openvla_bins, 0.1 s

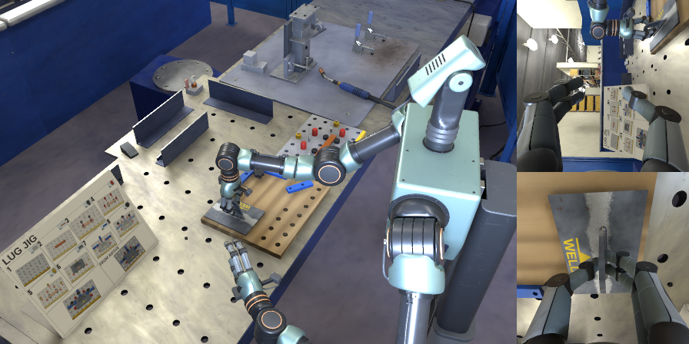R -86 126 1709, 3 74 67, -52 59 -62, 0, tips 0 -9 145, 12 8 146, -12 8 146. L -68 215 1298, -40 -62 68, -2 74 67, 55, tips 0 37 145, 12 -35 146, -12 -35 146. Base. Camera 1283, -3 -74 -67

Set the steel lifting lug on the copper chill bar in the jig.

128 124 125 128 128 128 0 128 128 128 128 128 128 128 128 128 128 128 128 128 128 128 112 128 128 128 128 128 128 128 128 128 128 128 128
